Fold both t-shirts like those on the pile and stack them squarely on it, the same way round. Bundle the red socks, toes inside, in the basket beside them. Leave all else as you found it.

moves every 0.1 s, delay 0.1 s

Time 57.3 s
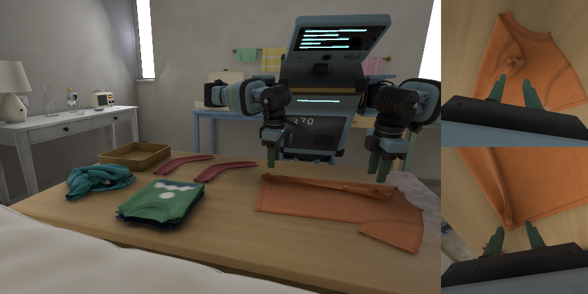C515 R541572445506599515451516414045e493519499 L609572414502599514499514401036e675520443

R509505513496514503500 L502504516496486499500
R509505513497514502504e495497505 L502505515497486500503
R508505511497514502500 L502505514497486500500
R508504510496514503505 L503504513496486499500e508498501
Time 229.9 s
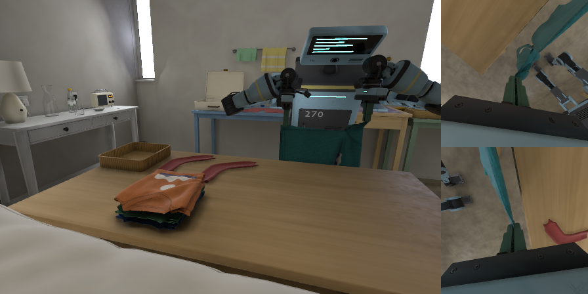C515 R570556525493598480470479407002e514536569 L647546499498600495477504597002e716525493

R499511499502500499500e496499505 L500512500501498500500e506499501
R499517498503500499500e495495506 L499518498501497500500e508499502
R499520497504500499500e495495506 L498523496502497499500e508498502
R499522497505500499500e496497505 L498525494502496499500e507498501
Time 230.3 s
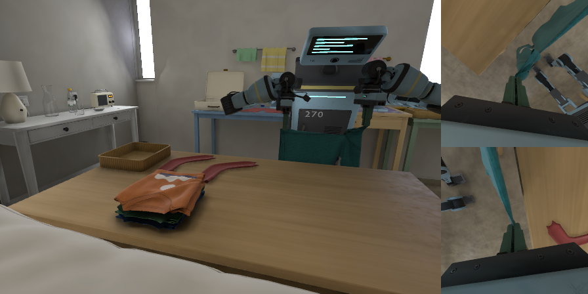C515 R570563524494599484469483406002e513535571 L647554499499600497473503596002e719525493

R498521496504500498500e497495504 L497523492502496500500e506498502
R498518495504500498500e497495503 L497522491502496500500e504498501
R498516494504500498500e500499500 L497520490501496500500e502501501
R498514494504500499500 L497519489501496500500
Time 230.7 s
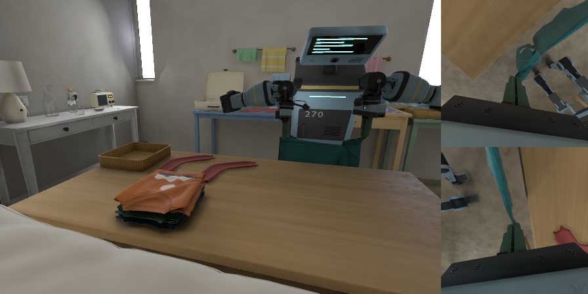C515 R569571522497600491469490405002e512534572 L646563495500600500467500594002e721525494

R498512494503500499500 L496518488501496500500
R498511493503500499500 L495517487500496500500
R498510492503500499500 L495515484500497500500
R498508492503500499500 L494514481500497500500
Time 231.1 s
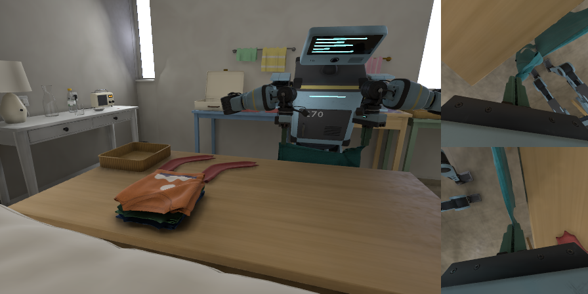C515 R568576520498600495469495405002e513536571 L644570490500600501462499593002e720528494

R498507491503500499500 L494513481500496500500
R497505491 L494511482499496500500
R498503492502500499500 L494508483499497500500
R499502495 L495505487
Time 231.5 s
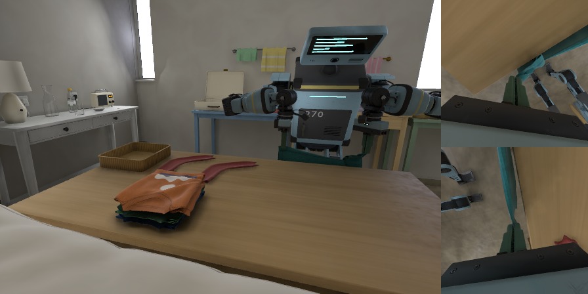C515 R567578516500600499469499405002e514537570 L641575482500600500457500590002e717530493

R499501497501500500500 L497504491500499500500
hold
R500500499
hold
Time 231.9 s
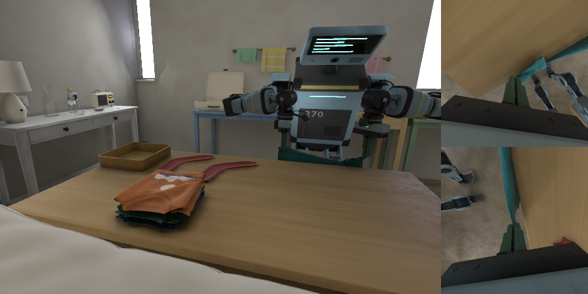C515 R567579514500600500469500405002e515537568 L640577478500600500456500590002e715531493

hold
hold
hold
hold
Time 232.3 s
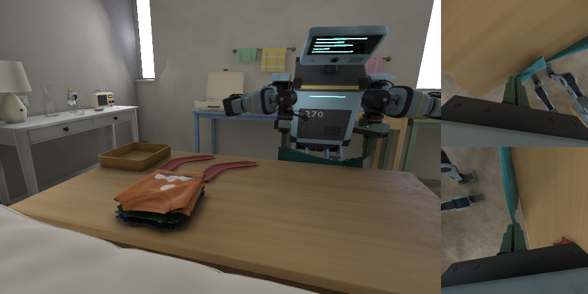C515 R567579514500600500469500405002e515537568 L640577478500600500456500590002e715531493

hold
B502500500
B511500500
B525500500
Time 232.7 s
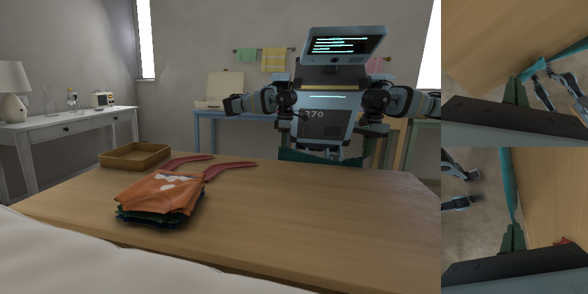C515 R566579513500600500469500405002e514537567 L640576477500600500456500590002e714531492

B539500500
B550500500
B557500499
L500500499 B559500499
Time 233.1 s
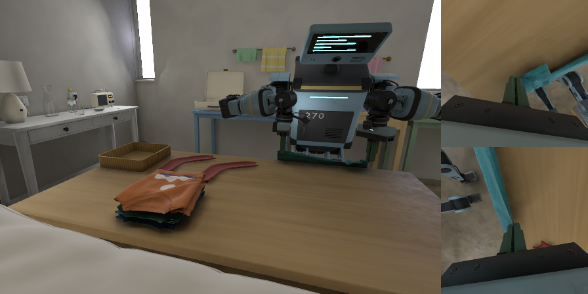C515 R561579497500600500469500405002e510537554 L634577461500600500456500590002e710531478

B557500500
B552499500
B543499500
B530500500
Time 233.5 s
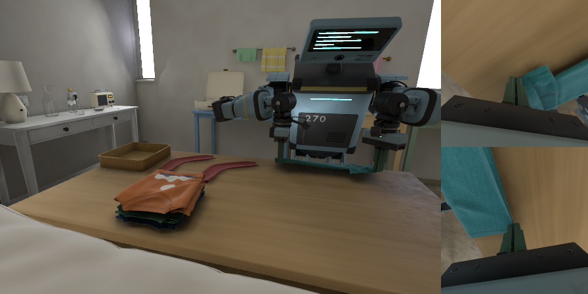C515 R553579473500600500469500405002e502537530 L626577437500600501456499590002e702531455

B515500500
hold
hold
hold
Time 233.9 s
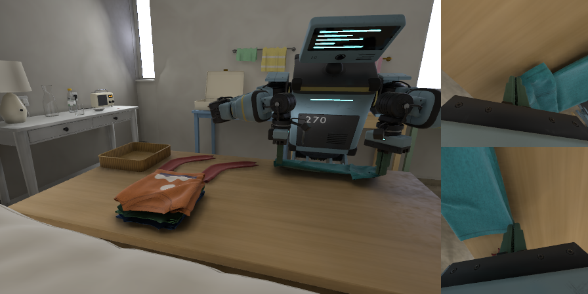C515 R551579468500600500469500405002e499537522 L625577432500600500456500590002e699531446

hold
hold
hold
hold
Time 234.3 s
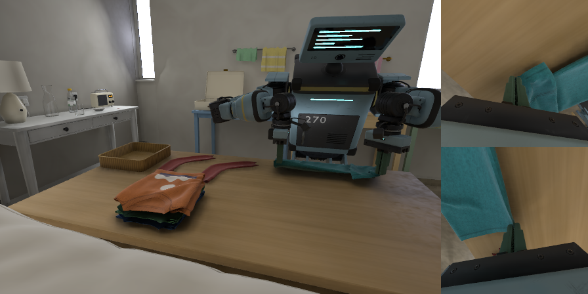C515 R551579468500600500469500405002e499537522 L625577432500600500456500590002e699531447

hold
hold
hold
hold
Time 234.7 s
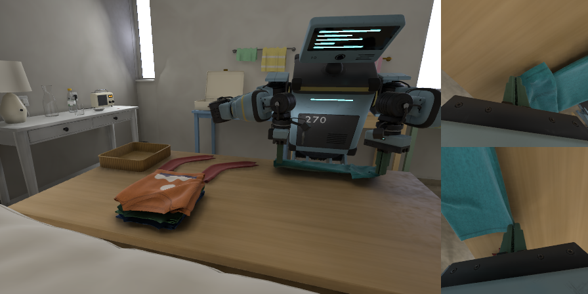C515 R551579468500600500469500405002e499537522 L625577432500600500456500590002e699531447

hold
hold
hold
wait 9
R500500499 L499500496500499500500
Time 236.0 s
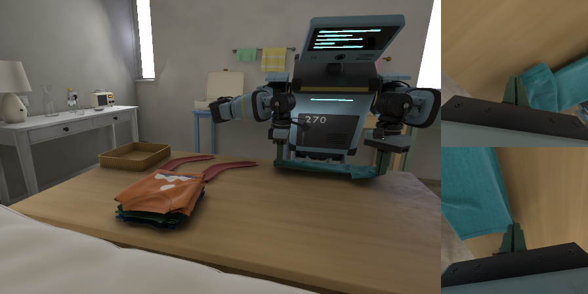C515 R551579468500600500469500405002e499537522 L625577432500600500456500590002e699531447

R499500497 L498501492500498500500
R498500495 L496501486500497500500
R498500493 L495501482500496500500
R498501491 L495501480499495500500
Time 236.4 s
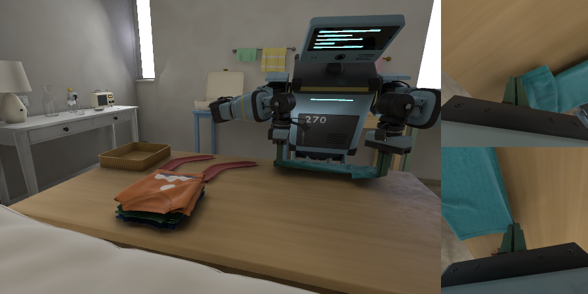C515 R551579467500600500469500405002e500537522 L624577429500600501454499589002e697531447

R497501490 L495502480499495500500
R497501490 L495502480499495500500
R497501489 L495502480500495500500
R496501488 L494502480500495500500
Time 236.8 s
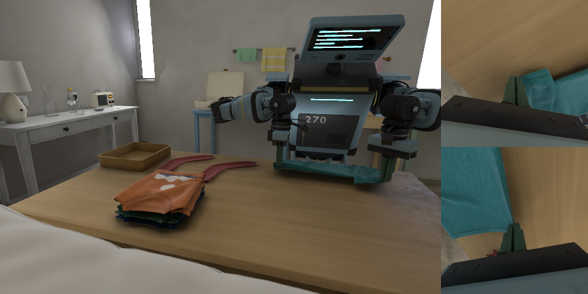C515 R550579463500600500469500405002e501537520 L622578420500600500447500585002e693531446

R496501487 L494502480499495500500
R496501487 L494502481499495500500
R496501487 L494502481499495500500
R496501486 L494502480499494501500
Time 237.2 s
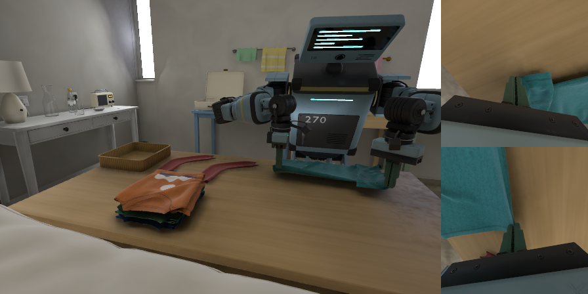C515 R548580457500600500469501405002e503537517 L619579411500600500441500581002e687531446

R495501485 L494502480498492501500
R494501483 L494502481498491501500
R494502482 L493502481498492501500
R494503481 L493503480498492500500
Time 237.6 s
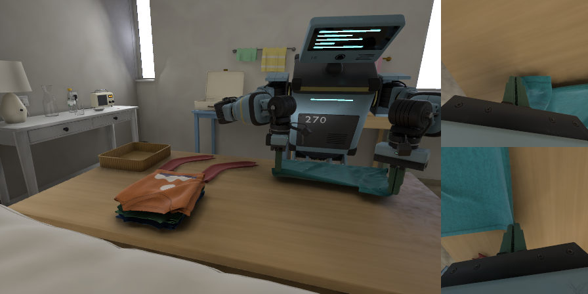C515 R545581450500600500469501405002e506537513 L616580402499600498431501573002e678530446

R494502480 L493503481498492500500
R495501481 L494503483498493501500
R496501484499500501500 L496503486498494501500
R496501489 L497502490499495500500
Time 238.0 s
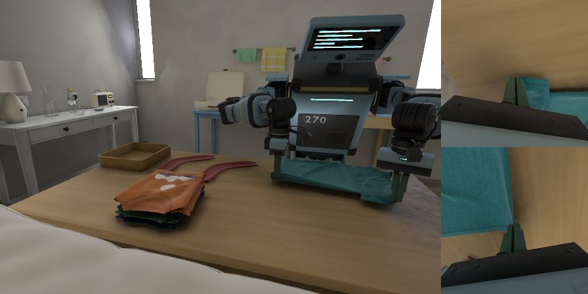C515 R543582442500600501469501405002e510536509 L613581394498600496424502565002e671529447

R497501492 L498501493499497500500
hold
L500500499
hold
